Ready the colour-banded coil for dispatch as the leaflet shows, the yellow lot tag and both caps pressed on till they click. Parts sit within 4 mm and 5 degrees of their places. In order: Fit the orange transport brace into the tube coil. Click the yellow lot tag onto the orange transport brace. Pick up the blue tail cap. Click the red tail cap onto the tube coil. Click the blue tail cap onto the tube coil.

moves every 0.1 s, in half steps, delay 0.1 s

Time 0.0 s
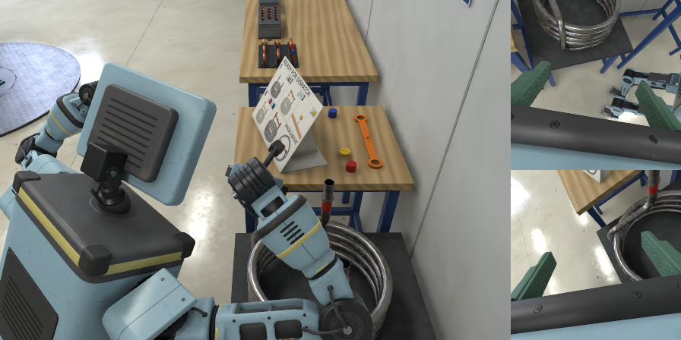C539 R502667444505566575593524472110e541679359 L419688507562567459449494414110e327702522

hold
R514502492499502498500 L508494507500494500500
R536506477493504495460 L520486515501486502500
R558510464488506491460 L531478524502480503500e514474515
R574514455486508488461 L539472528504474502500e547496527
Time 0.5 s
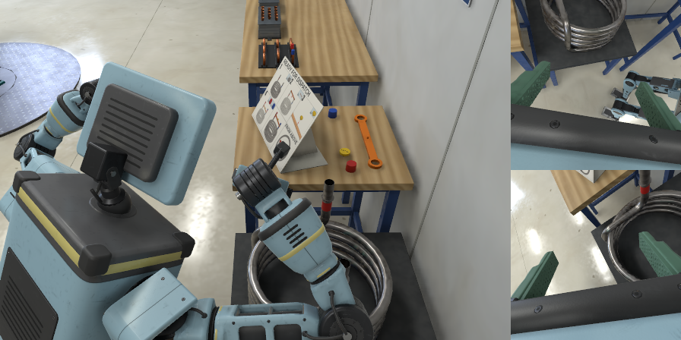C539 R509668440510569571593519469090e541680354 L423686510565568466458495410110e328698524

R585514449483510488500 L542468531504468502467
R589514445479514486500 L542466531504464505500
R583512447479514486500 L535466528504464505464
R564510458484510490500 L528470526504464505500
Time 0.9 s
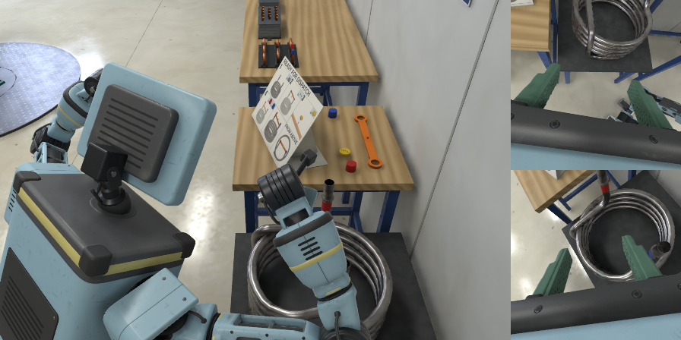C539 R528671429523577560591505459066e540681344 L431679517569571484482496402073e340696530

R540506474489506493500 L521476524502464506500
R519502488 L516480520502462506500
L514486517503462508500
L510490515503464508500
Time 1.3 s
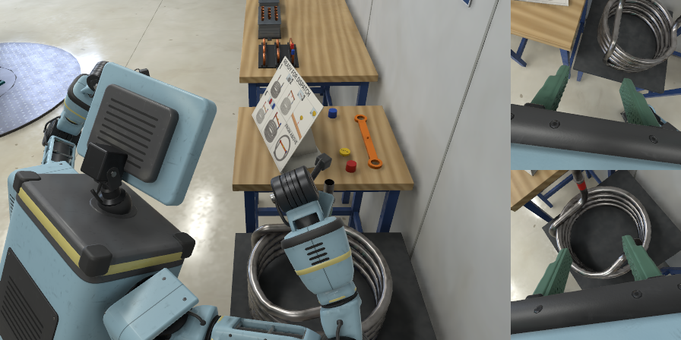C539 R534672426527579555590500456066e539681341 L435675521567574505510498400066e349691533

L508490514501464507500
L508490514501466507500e525468506
L508492514501470507500e515464503
L506494511501476504500e508470501
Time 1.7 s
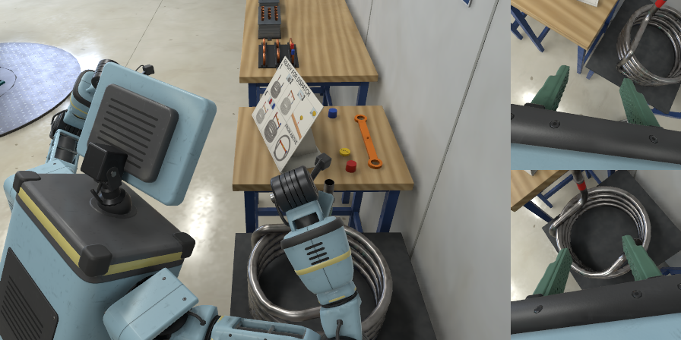C539 R534672426527579555590500456066e539681342 L437673524559578521534499406066e355685535

L505496506500484503500e508480501
hold
hold
hold
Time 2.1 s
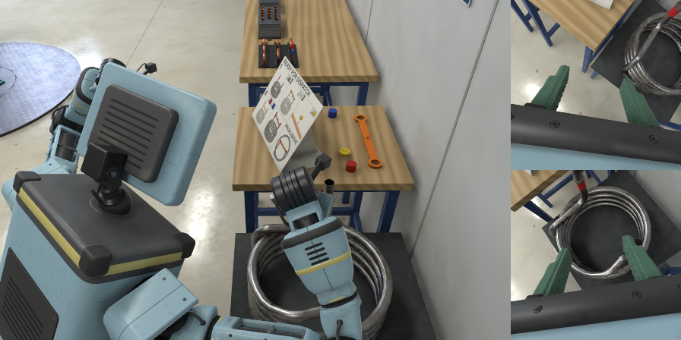C539 R533672426527579555590500456066e539681342 L438672525557579525541500409066e356682535

L500500500
B501501501
B506503504
B513506509
B522510515
B530514521
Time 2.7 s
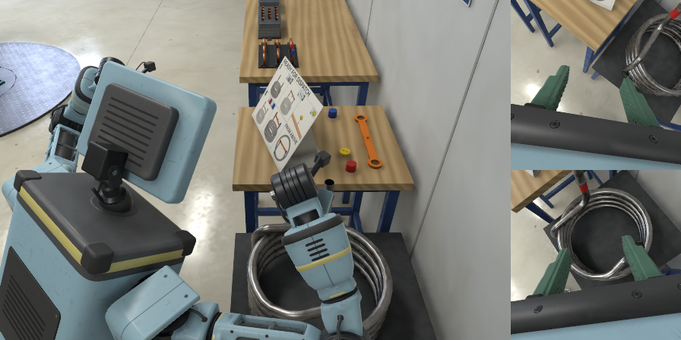C539 R534672431526579556591500458066e542681350 L436672529556578526543500410066e354682539

B537518526
B542522530
B548525533
B553527537
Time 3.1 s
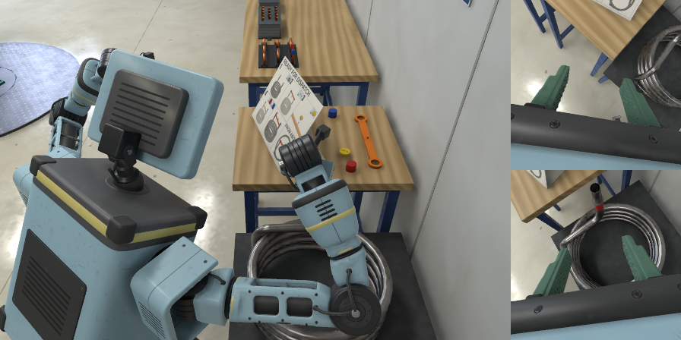C539 R537672460521579558594500465066e552681382 L431672550554579531550500413066e348682553

B556529540
B559530543
R498500501 B561531544
B562532544
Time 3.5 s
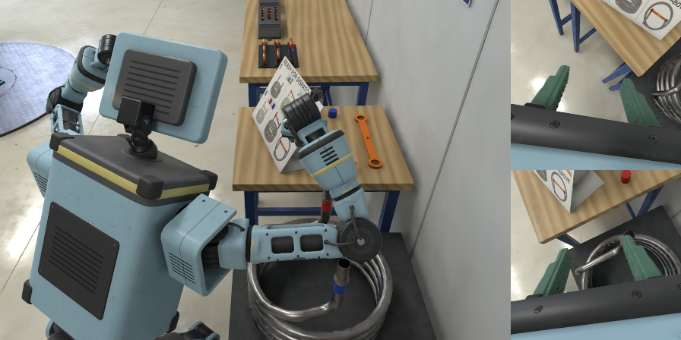C539 R536672503514579560597500477066e561681429 L420672579550579537560500420066e337682573

B562532543
B560531543
B558531542
B555529540
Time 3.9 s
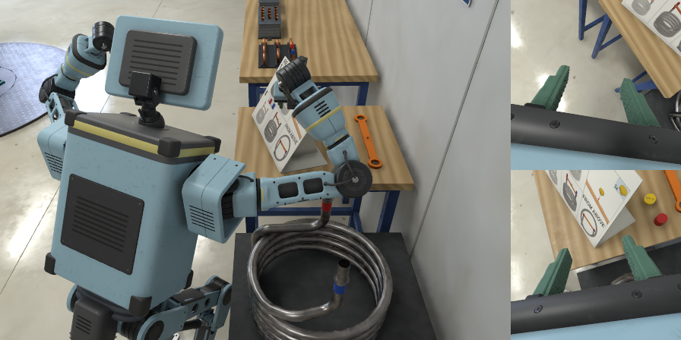C539 R529672549506579561600500490066e564681478 L405672609544579543570500429066e323682591

B552526537
B547523533
B541520529
L499498496 B534517524
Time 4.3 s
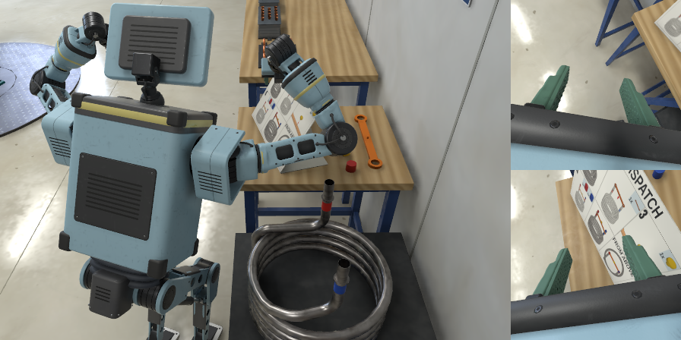C539 R519672586499579561600500501066e561681516 L389672632539579548577500437066e310682604

B527514519
B520510514
B513506509
L502498498500500502500
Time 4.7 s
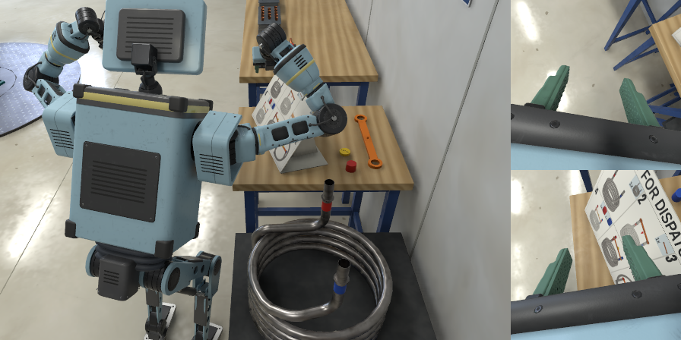C539 R513672603496579561600500506066e559681533 L380672642537579550581499441066e304682610

hold
hold
hold
hold
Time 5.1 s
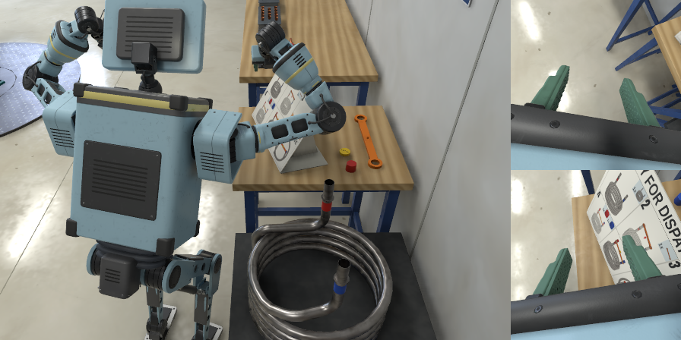C539 R513672603496579562600500507066e559681533 L380672642536579550581500441066e304682610

hold
hold
R504500499
R524500500498504500500
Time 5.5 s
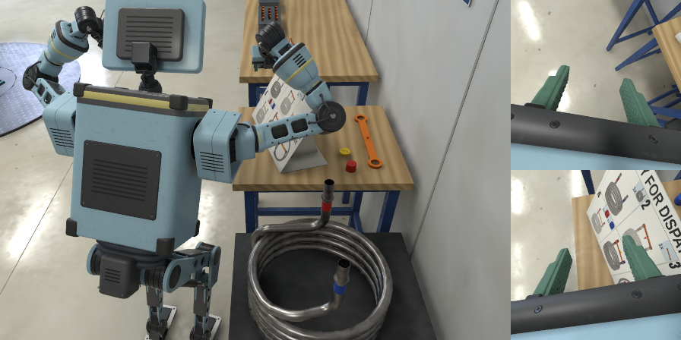C539 R513672603496579562600500507066e559681533 L380672642536579550581500441066e304682610

R549496503494506501500
R575480503492508499500e504482475 Le500498500
R591466503494510499492e502474475
R601472499496510501500e504488473
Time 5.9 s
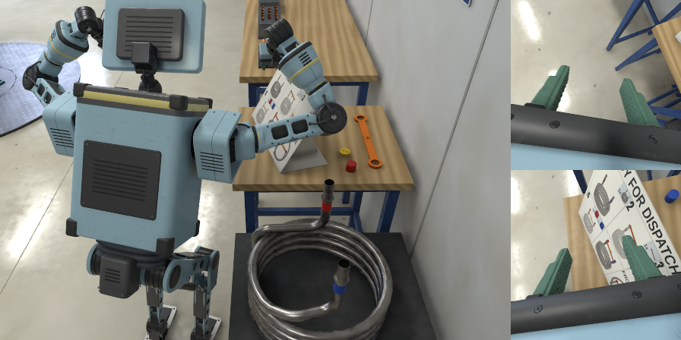C539 R525669604499581558600500502066e560679529 L380672642536579550581500441066e304682610

R607492499496508501500
R609516496498506498500
R602534495498504498500
R598546496
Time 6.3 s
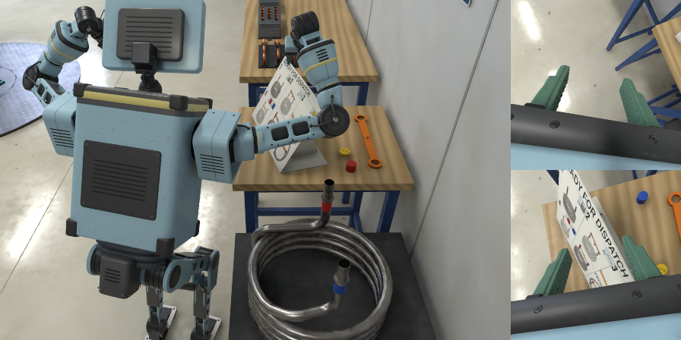C539 R550670604501583556600500497058e561681521 L380672642536579550581500441066e304682610

R595554498500502500500
R593560501
R591562501502502498500
R589564501
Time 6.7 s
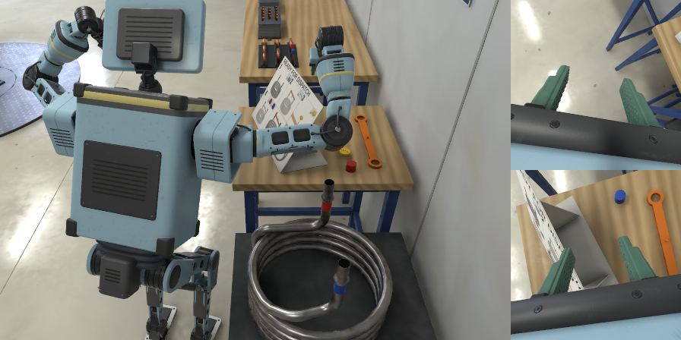C539 R568681605502583556600501496058e562685513 L380672642536579550581500441066e304682610

R587564501
R585566504
R585570504
R583570504
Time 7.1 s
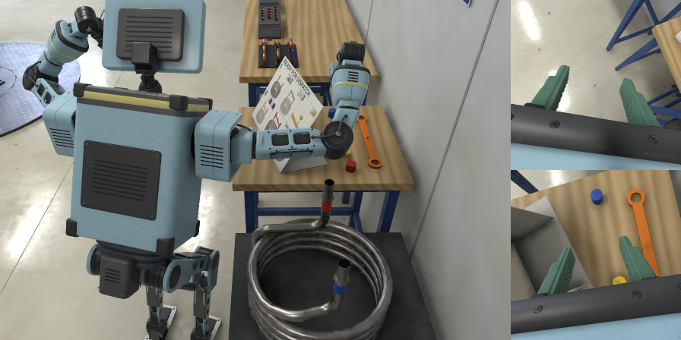C539 R587696606502583556600501496058e562688511 L380672642536579550581500441066e304682610

R583570504502500500500
R580572507
R578576507502500498500
R570578508504500497500e498514531
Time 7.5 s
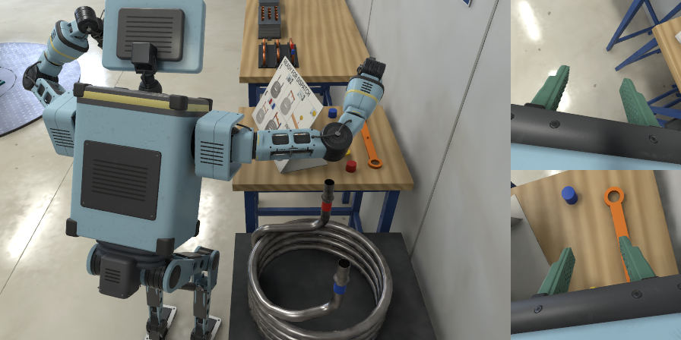C539 R605712607502582557600501496058e562691516 L380672642536579550581500441066e304682610

R559576505
R543560504504498499500
R525544504
R510522503
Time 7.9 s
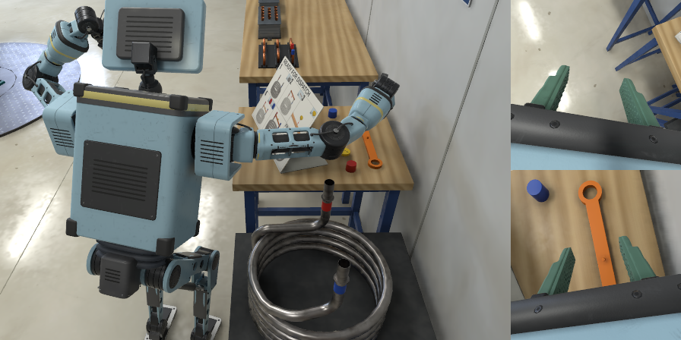C539 R617726608501581559600500497058e561694522 L380672642536579550581500441066e304682610

hold
hold
hold
hold
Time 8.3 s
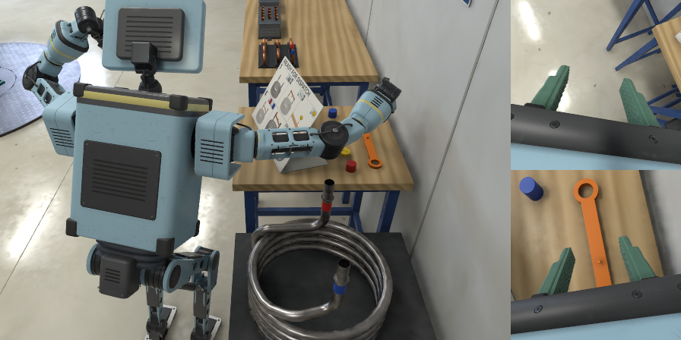C539 R617728608502581559600500497058e561695522 L380672642536579550581500441066e304682610

R498518498
R495540495
R491560491
R491570491
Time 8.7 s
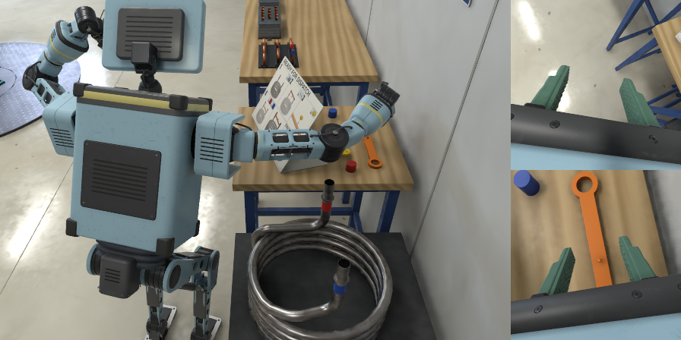C539 R616736607502581559600500497058e561697519 L380672642536579550581500441066e304682610

R491566493
R493554495
R496544499
R498538502
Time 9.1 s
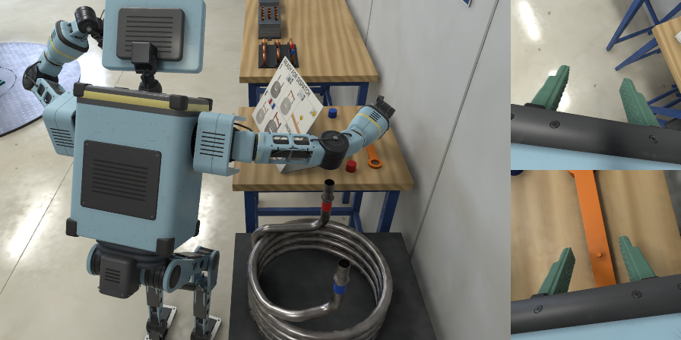C539 R615748606502581559600500497058e561701517 L380672642536579550581500441066e304682610

R499532504
R501528504
R502516502500500498500
R500506500
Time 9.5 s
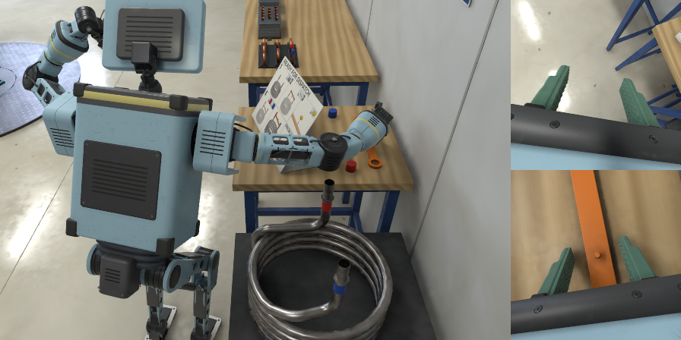C539 R615754607502581559600500497058e560703518 L380672642536579550581500441066e304682610

hold
hold
R500502500500498500460
R500502500500498500460
R500502500500500500460
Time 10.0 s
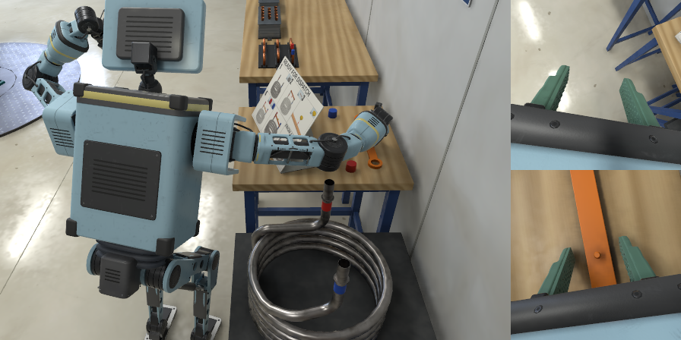C539 R614754607501581559600500498048e560703518 L380672642536579550581500441066e304682610

R502502500500502500460
hold
hold
hold
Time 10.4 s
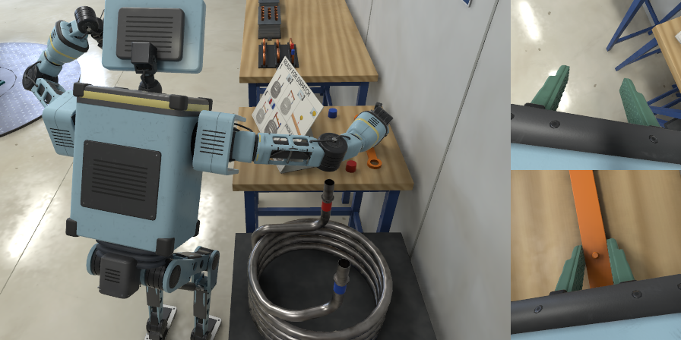C539 R615754606502581559600500497029e560703518 L380672642536579550581500441066e304682610

hold
R500480500500498500500
R498456500
R496430503500492500500
R490416503500484500500
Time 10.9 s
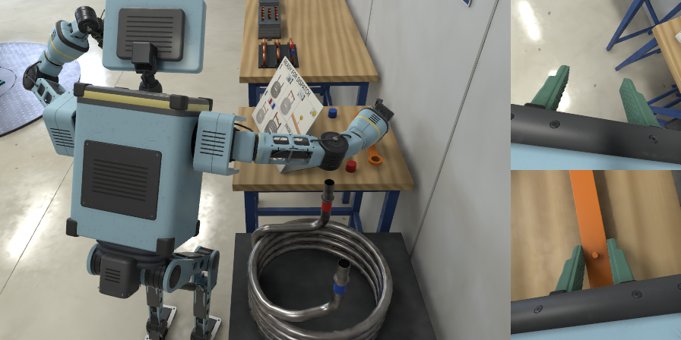C539 R614746607500581559600500500029e561700518 L380672642536579550581500441066e304682610

R485404506500480500500
R481396509500478502500
R475396510500478502500
R467396511500478500500
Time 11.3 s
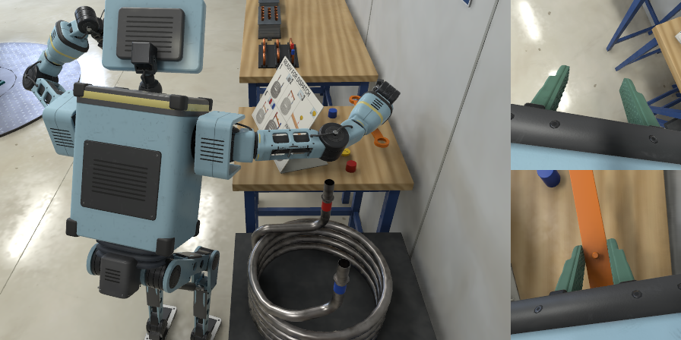C539 R610724608490581558599500516029e561694523 L380672642536579550581500441066e304682610

R461398512500480500500
R455400513500482500500
R449404511500482500500
R445408508500482500500
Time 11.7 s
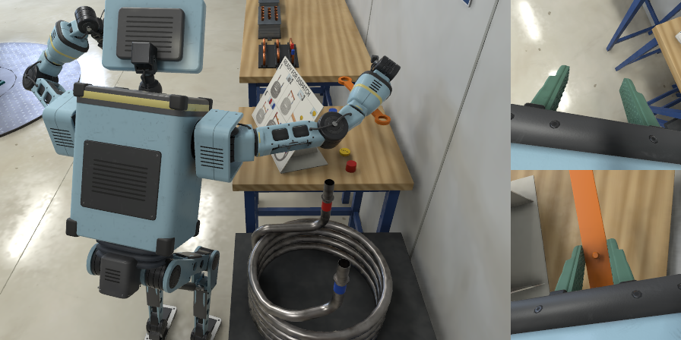C539 R601702610483581556595500530029e561687528 L380672642536579550581500441066e304682610

R438412507500482502500
R430416506500482502500
R422422505500482500500
R415430502500482500500e500482500
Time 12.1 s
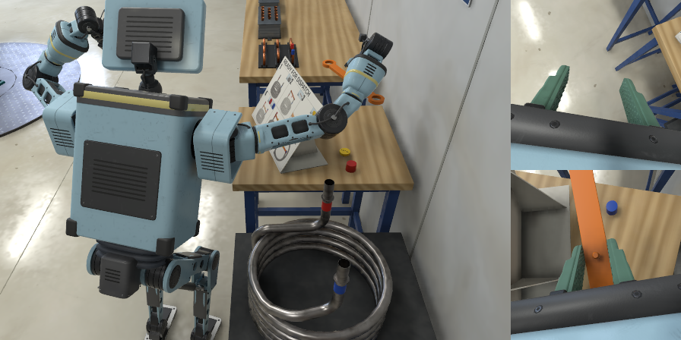C539 R586684611476581553591500542029e560681530 L380672642536579550581500441066e304682610

R407442501500484502500e499488496
R403452500500486502500e501494496
R397464499500486502500e501502494
R394474497500486502500e503506493
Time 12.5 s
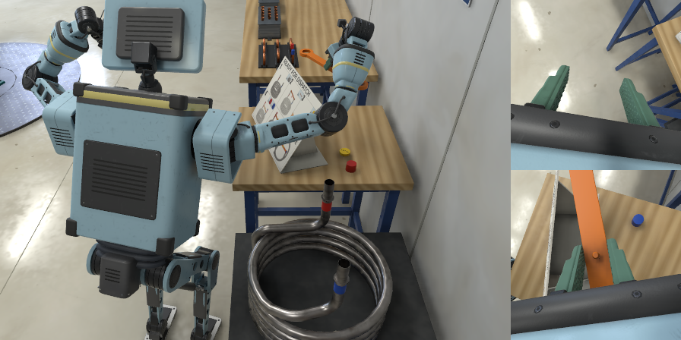C539 R565673611470581550585500552029e560680529 L380672642536579550581500441066e304682610

R393486497500488500500e501506494
R391494500500490500500
R389502500500490502500
R391508502500492502500
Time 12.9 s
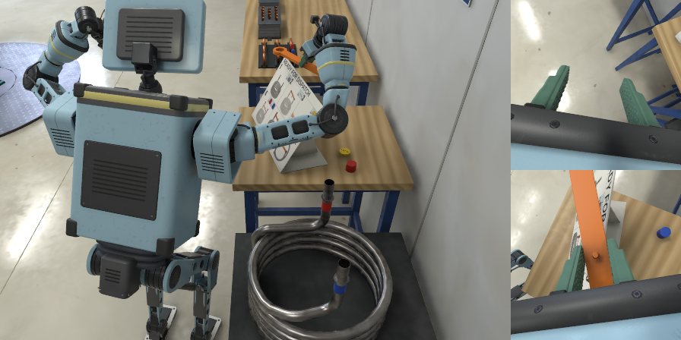C539 R541672610466581547581499559029e560681528 L380672642536579550581500441066e304682610

R391514504500492502500
R391514504500494502500
R396508505498496502500
R404500506498496502500
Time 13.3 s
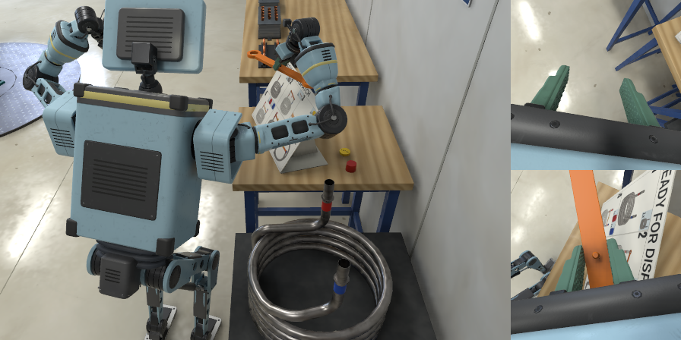C539 R519674610464581546579500562029e559683532 L380672642536579550581500441066e304682610

R424494507
R450490503
R474492502
Re500494500
